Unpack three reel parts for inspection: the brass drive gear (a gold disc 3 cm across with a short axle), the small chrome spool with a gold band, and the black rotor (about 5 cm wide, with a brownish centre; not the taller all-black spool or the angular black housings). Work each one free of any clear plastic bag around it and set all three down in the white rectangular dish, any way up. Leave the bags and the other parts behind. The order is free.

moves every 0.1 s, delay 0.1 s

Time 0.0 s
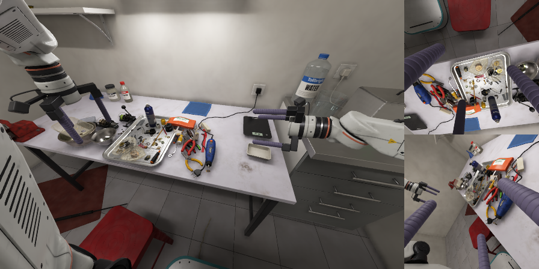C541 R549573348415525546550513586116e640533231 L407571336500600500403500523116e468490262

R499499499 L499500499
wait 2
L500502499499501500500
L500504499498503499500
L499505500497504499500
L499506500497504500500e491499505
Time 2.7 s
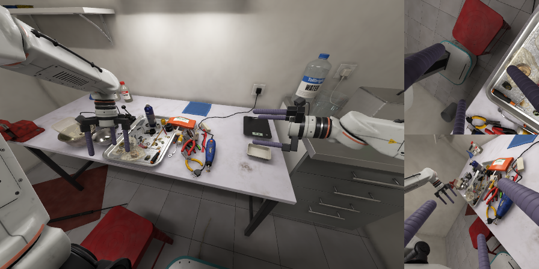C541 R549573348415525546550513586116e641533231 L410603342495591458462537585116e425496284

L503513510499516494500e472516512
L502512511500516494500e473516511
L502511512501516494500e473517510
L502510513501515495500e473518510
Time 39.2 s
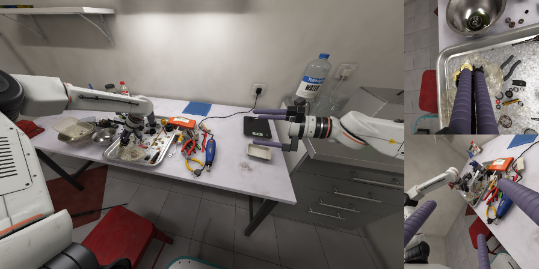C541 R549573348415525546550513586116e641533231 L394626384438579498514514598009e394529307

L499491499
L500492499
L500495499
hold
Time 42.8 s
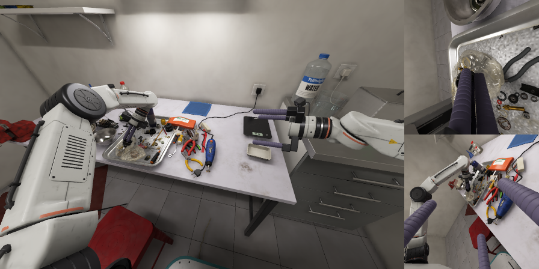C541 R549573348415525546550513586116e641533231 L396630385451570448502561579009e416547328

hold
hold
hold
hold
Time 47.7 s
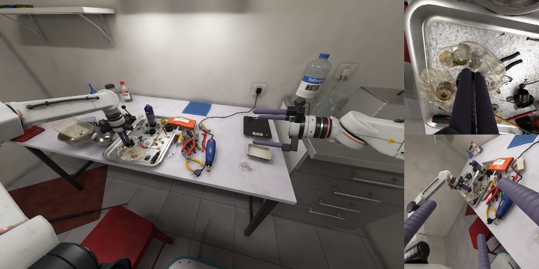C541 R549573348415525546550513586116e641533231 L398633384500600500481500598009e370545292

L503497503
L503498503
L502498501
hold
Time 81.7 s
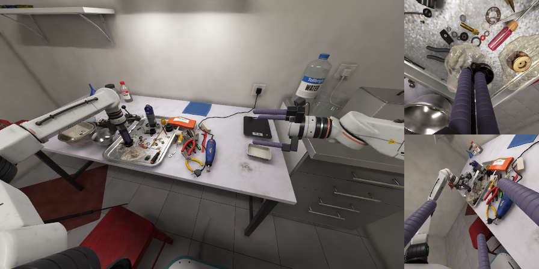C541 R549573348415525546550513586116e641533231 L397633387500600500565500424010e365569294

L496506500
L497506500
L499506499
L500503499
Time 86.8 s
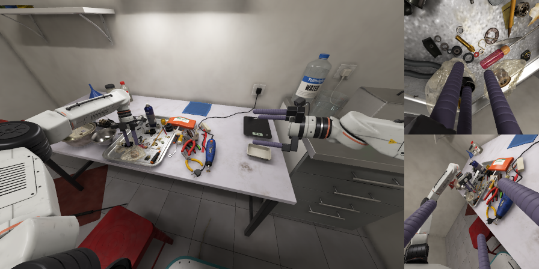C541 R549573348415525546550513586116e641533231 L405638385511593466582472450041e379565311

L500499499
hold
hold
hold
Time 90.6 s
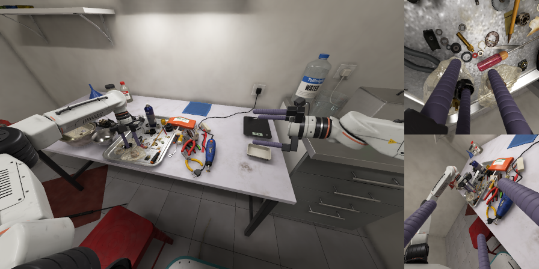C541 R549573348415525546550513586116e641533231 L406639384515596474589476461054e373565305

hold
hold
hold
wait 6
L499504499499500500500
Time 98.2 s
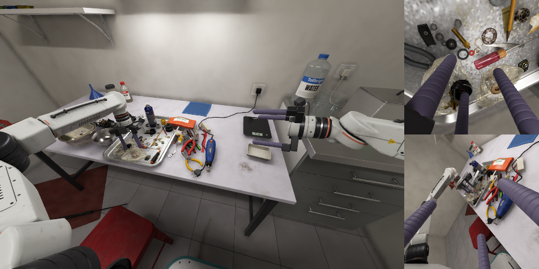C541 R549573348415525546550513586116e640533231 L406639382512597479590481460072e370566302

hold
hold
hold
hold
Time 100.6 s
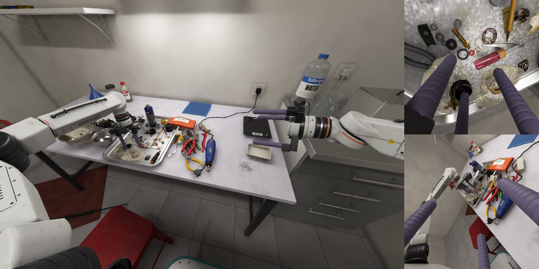C541 R549573348415525546550513586116e640533231 L406639382512597479590481460072e370566302

hold
hold
hold
hold
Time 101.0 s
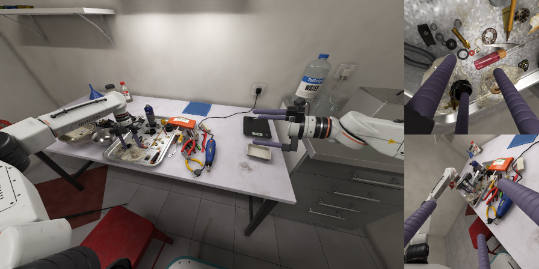C541 R549573348415525546550513586116e640533231 L406639382512597479590481460072e370566302

hold
hold
hold
hold
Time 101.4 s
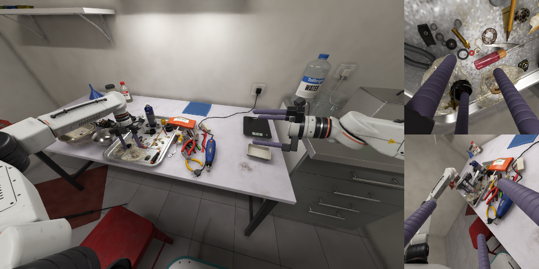C541 R549573348415525546550513586116e640533231 L406639382512597479590481460072e370566302

L499506498498498498500
hold
L499506497498498498500
hold
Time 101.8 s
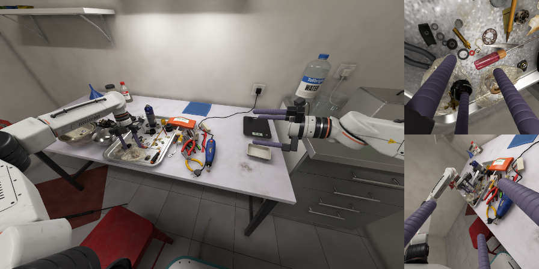C541 R549573348415525546550513586116e640533231 L406639382514597479590479462072e370566302

hold
hold
L500506496499498500507
L501506495500497499500
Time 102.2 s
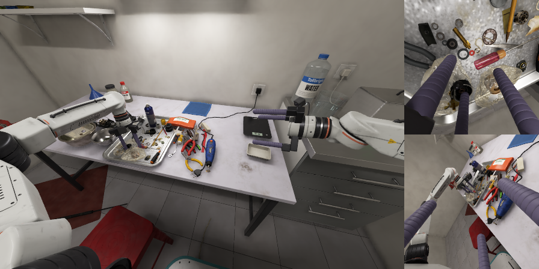C541 R549573348415525546550513586116e640533231 L406638382514597479590478463072e370566302

L501506495500497499500
hold
hold
hold
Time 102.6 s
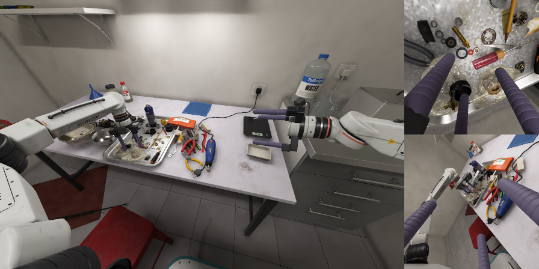C541 R549573348415525546550513586116e641533231 L407638382515597480591479466078e369566301

hold
hold
hold
hold
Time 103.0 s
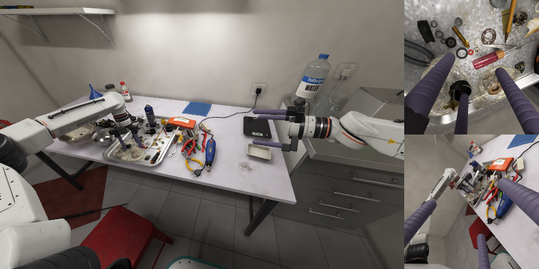C541 R549573348415525546550513586116e641533231 L407638382515597480591479466078e369566301

hold
L500506496500498500507
L501506495500496500500
hold
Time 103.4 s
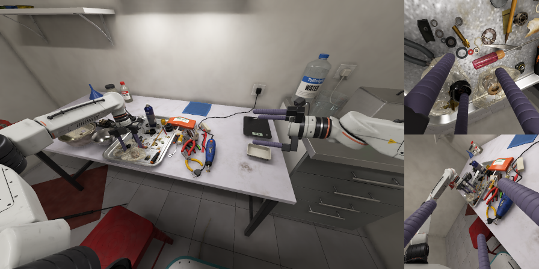C541 R549573348415525546550513586116e641533231 L407638381515597481592479467078e369566300

hold
hold
hold
hold
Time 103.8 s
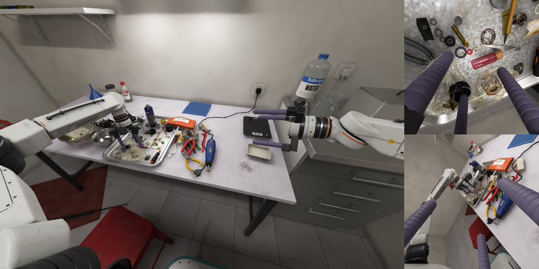C541 R549573348415525546550513586116e640533231 L407638381515597481593479468084e369566300

hold
hold
hold
L499499498501500500500
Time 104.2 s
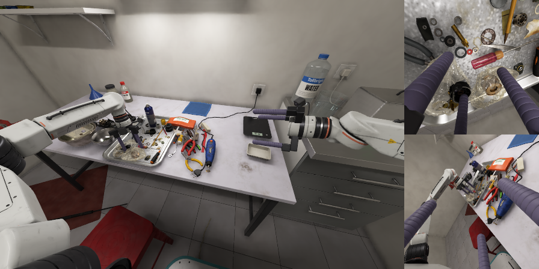C541 R549573348415525546550513586116e640533231 L407638381515597481593479468084e369566300

L499492498503500500500
L500485499505499500500
L500482500505499500500
L501488500
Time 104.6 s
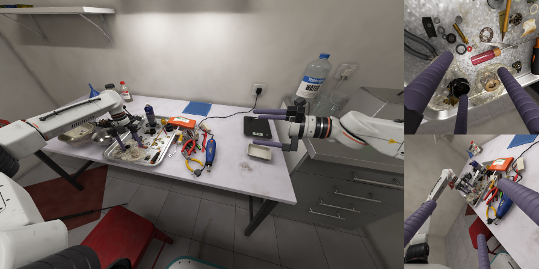C541 R549573348415525546550513586116e641533231 L408634380515598486593482468085e367566296

hold
hold
hold
hold
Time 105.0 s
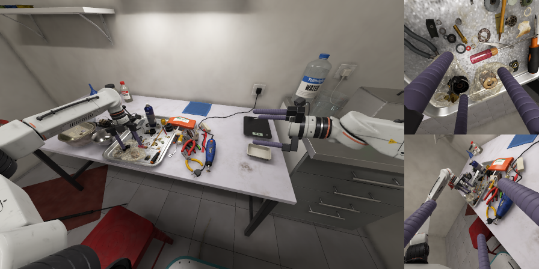C541 R549573348415525546550513586116e641533231 L408633381515598487593482468085e366566296

L497498499501492502465
L495496499502485504500
L494495499502482504500
L494496499501482504500
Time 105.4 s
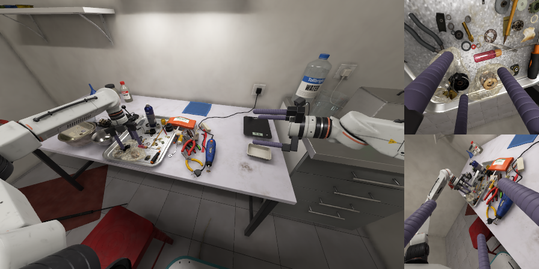C541 R549573348415525546550513586116e641533231 L406632381513599491597486482078e365566294

L493496499501482504500
L494496499501482504500
L494496499502482504500
L494496499502482504500
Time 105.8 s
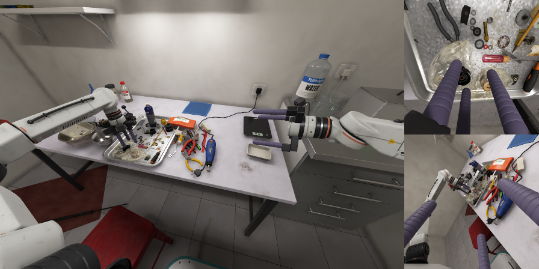C541 R549573348415525546550513586116e641533231 L403631381509599495599492509050e364566291

L493496499501482505500
L493496499501482505500
L494495499501482504500e499503499
L494495498501483504500e499503499
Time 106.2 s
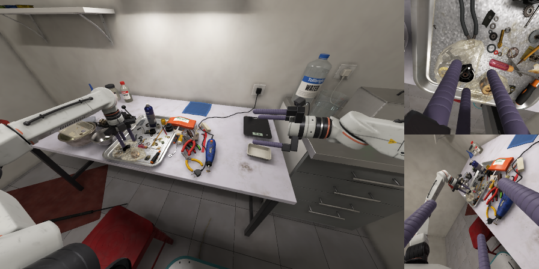C541 R549573348415525546550513586116e641533231 L400629381503600499593498536050e363566289

L496498498501489503500e501499502
hold
hold
hold
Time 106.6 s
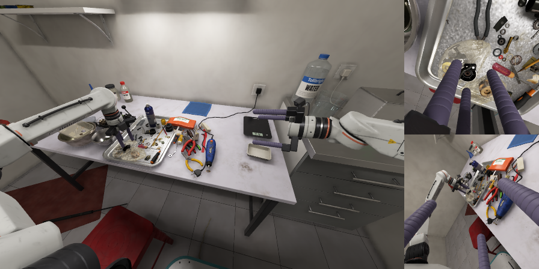C541 R549574348415525546550513586116e641533231 L399629381500600500587500548050e362567289

L500503498501497499482
L500508497501494497500
L499510496501492497500
L499510497501492497500
L500506497
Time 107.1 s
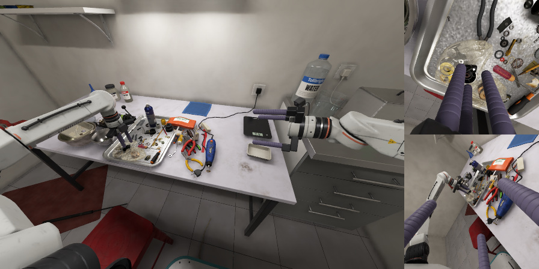C541 R549574348415525546550513586116e641533231 L398632380503600502583497555032e361568287

hold
hold
hold
hold
L500501499
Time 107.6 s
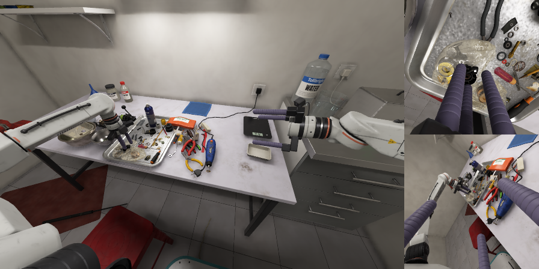C541 R549574348415525546550513586116e641533231 L398634380504600502581495558032e360569286

L500503499
L500504499
L501505499
L501505499
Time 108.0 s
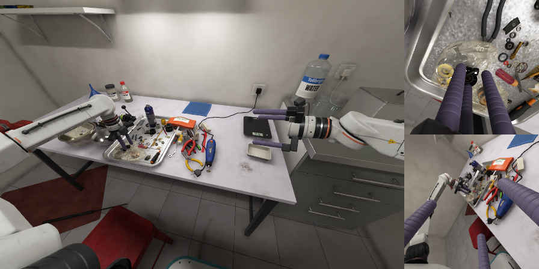C541 R549574348415525546550513586116e641533231 L398636380504600502581495558032e361570286

L501504499
L500504499
L500504499
L500503500
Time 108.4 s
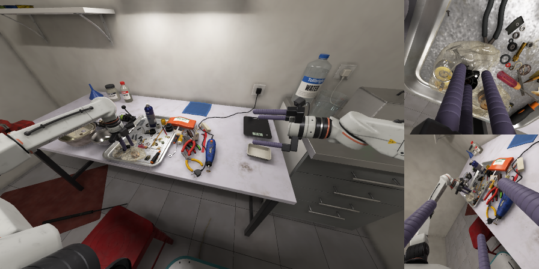C541 R549574348415525546550513586116e641533231 L398638380504600502581495558032e360570286

L500504499
L500499499
hold
hold
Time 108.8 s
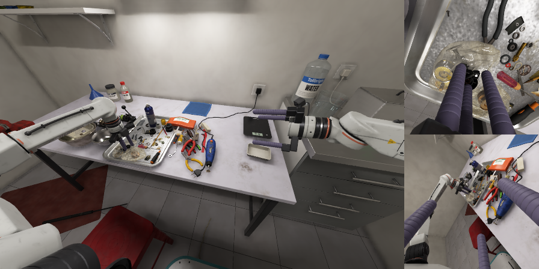C541 R549574348415525546550513586116e641533231 L398638380504600502581496558032e361570286

hold
hold
hold
hold
hold
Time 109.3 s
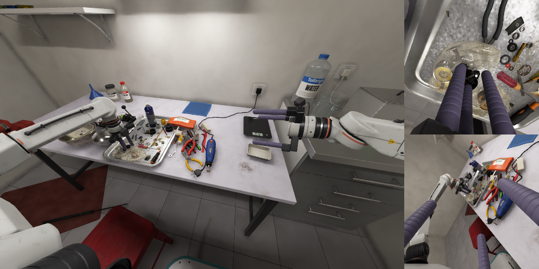C541 R549574348415525546550513586116e641533231 L398638380504600502581495558032e361570286

hold
hold
hold
hold
hold
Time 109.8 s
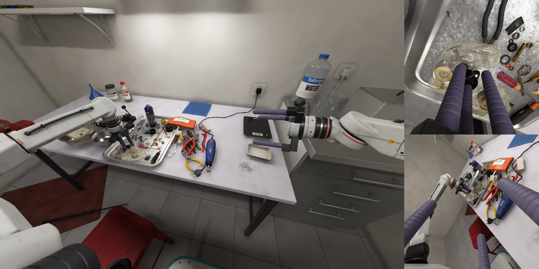C541 R549574348415525546550513586116e641533231 L398638380504600502581495558032e361570286

hold
hold
hold
L501501499
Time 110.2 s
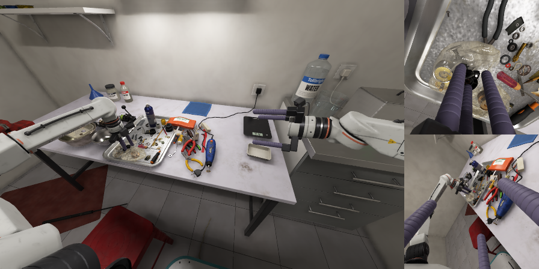C541 R549574348415525546550513586116e641533231 L398638380504600502581495558032e361570286

L501502499499499499500
hold
hold
hold
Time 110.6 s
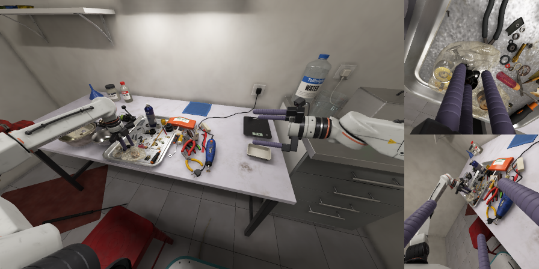C541 R549574348415525546550513586116e641533231 L398638380505600502581495559032e361570287

L500502498
hold
L500499500500500500500
hold
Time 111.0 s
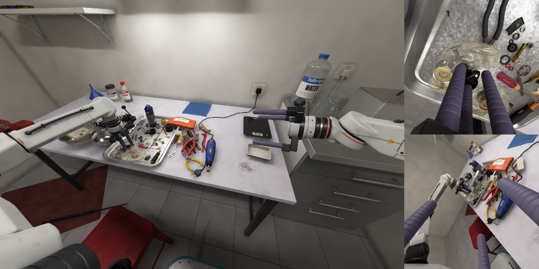C541 R549574348415525546550513586116e641533231 L398638380505600502581495559032e361570287

hold
hold
L501499498500500500516
hold
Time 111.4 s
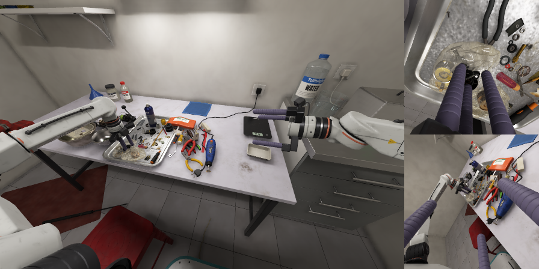C541 R549574348415525546550513586116e641533231 L398638380505600502581495559032e361570287

hold
hold
hold
hold
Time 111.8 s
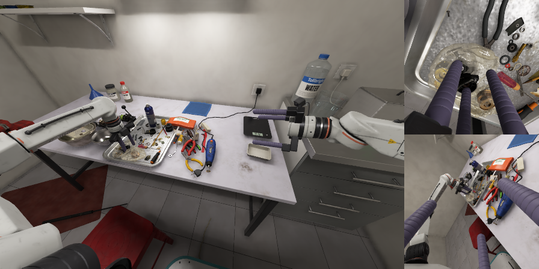C541 R549574348415525546550513586116e641533231 L398638380504600501581496559048e361570287

hold
hold
hold
hold
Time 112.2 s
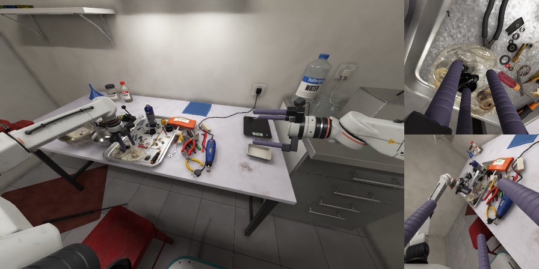C541 R549574348415525546550513586116e641533231 L398638380504600501581496559048e361570287

hold
L502501500500505499510
L503503500500509499500
L503503500501510499500
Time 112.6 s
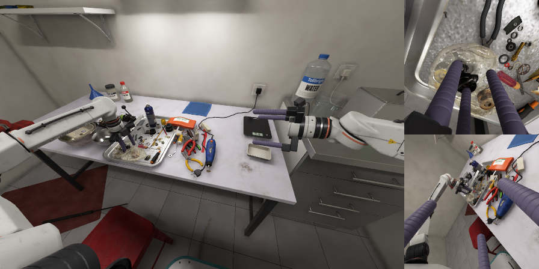C541 R549574348415525546550513586116e641533231 L399638380505600501583495555048e361569287

L504503500501511498500
L503503500500511498500
L503503500501511499500
L503503501501511499500
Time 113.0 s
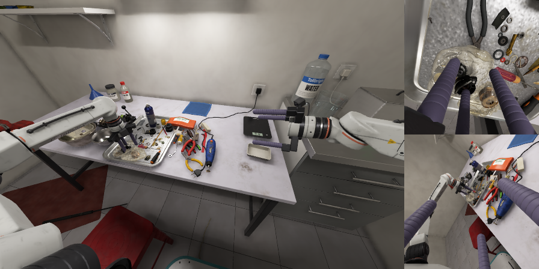C541 R549574348415525546550513586116e641533231 L400638381507600501590493543058e361569288

L502503501501510499500
L501503501501506499500
hold
L500503499
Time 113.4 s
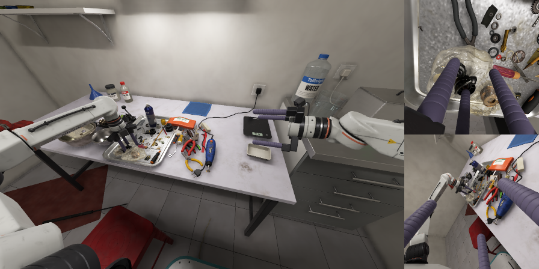C541 R549574348415525546550513586116e641533231 L401638381508600500595492531058e362569289

hold
hold
L499503502501498499514
L499502504500496498500
hold
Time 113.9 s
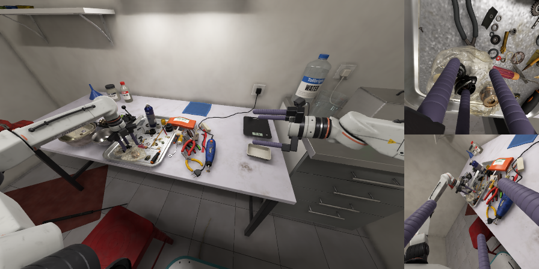C541 R549574348415525546550513586116e641533231 L401638382509600500595491531058e362569289

hold
hold
hold
hold
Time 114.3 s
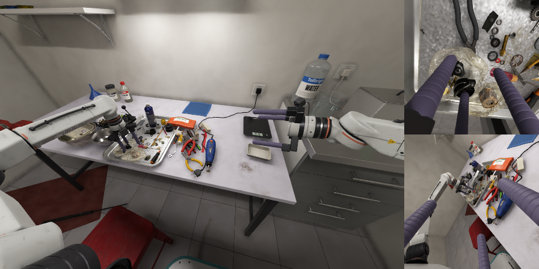C541 R549574348415525546550513586116e641533231 L401638383510599500594490534072e362568290

hold
hold
L500503502501500500514
L501503505500500501500
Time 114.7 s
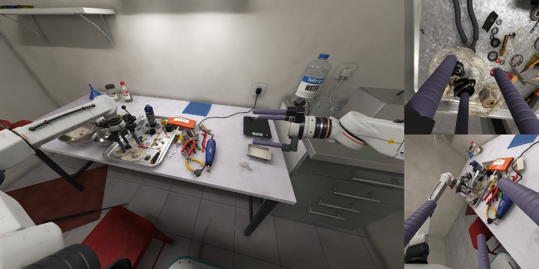C541 R549574348415525546550513586116e641533231 L401638383510599501594490534072e362568290

L500503504500500501500
hold
hold
hold
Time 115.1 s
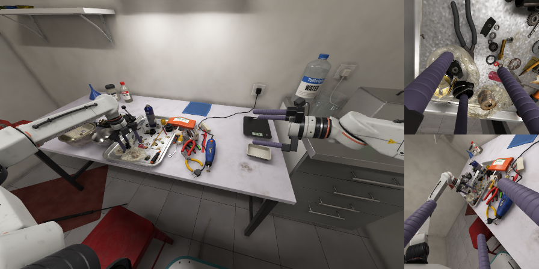C541 R549574348415525546550513586116e640533231 L401638384509600501594492534085e363567291

hold
hold
hold
hold
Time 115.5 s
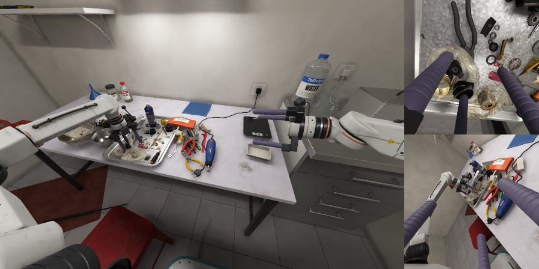C541 R549574348415525546550513586116e641533231 L401638384509600501594491534085e363567291

hold
hold
hold
L501503501500502499514
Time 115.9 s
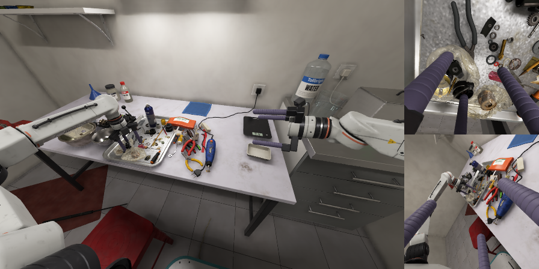C541 R549574348415525546550513586116e641533231 L401638384509600501594491534085e363567291

L502503504500504499500
L502503503
hold
L500504499
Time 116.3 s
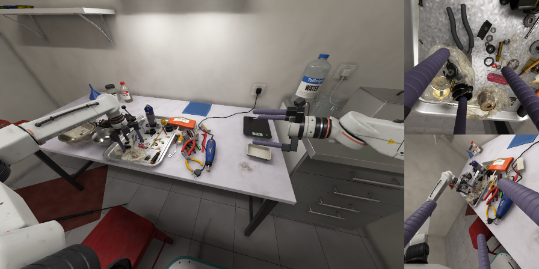C541 R549574348415525546550513586116e641533231 L402638386509600500595491531099e364567293

hold
hold
hold
hold
